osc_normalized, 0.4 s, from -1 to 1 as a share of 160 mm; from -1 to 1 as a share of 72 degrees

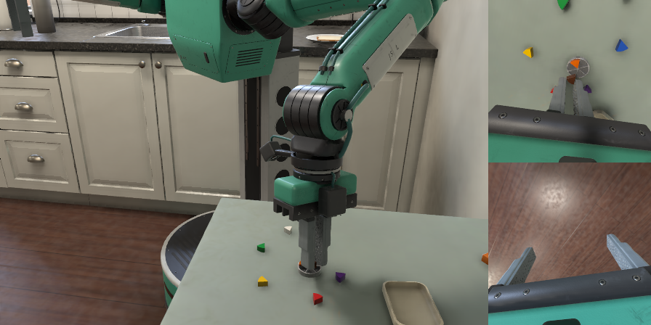R 576 37 302, 0 0 -100, 0 100 0, 110. L 362 751 37, 11 16 -98, -99 9 -10, 12. Camera 727 1115 418, -51 -75 -41, -83 56 -1

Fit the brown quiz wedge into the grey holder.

[0.000, 0.000, 0.000, 0.000, 0.000, 0.000, -1.00, 0.001, -0.007, -0.023, 0.009, 0.002, 0.009, 0.81]
